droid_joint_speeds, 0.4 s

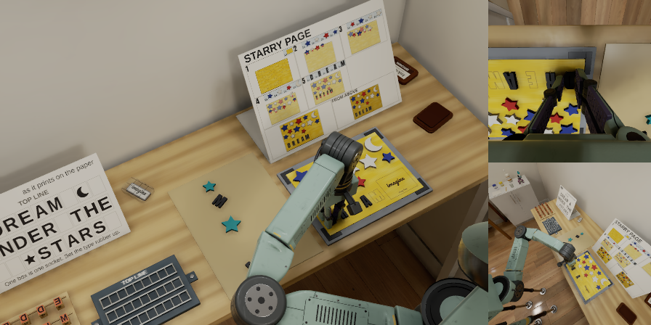R joints -49 100 76 123 74 97 116, 604 -89 880, 1 2 -100, 21 98 2, 20. Torso joints 586. Base. Camera 112 531 2147, 48 -36 -80, -65 -76 -5

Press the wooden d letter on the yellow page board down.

[0.00, 0.09, -0.01, -0.03, -0.01, 0.09, 0.02, 0.84, 0.000, 0.000, 0.000, 0.000]
